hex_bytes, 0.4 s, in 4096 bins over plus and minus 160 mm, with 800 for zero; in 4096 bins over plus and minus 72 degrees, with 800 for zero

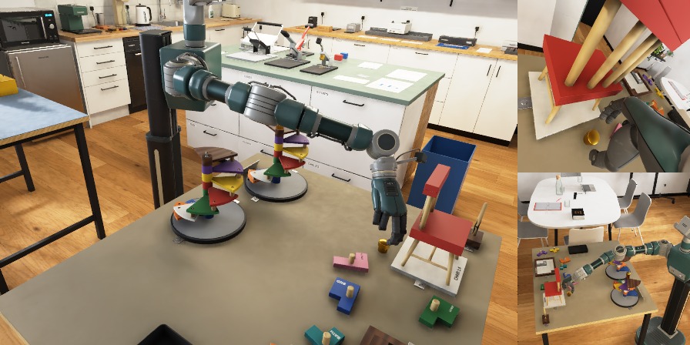R 351 560 741, 0 100 1, 7 1 -100, 55, tips 15 12 124, 24 82 126, 6 82 125, -10 40 66, -21 39 60. Base. Camera 623, 2 48 88, 100 -4 0

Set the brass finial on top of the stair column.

7FE8068168008008006D7800800800800800800800800800800800800800800800800800800
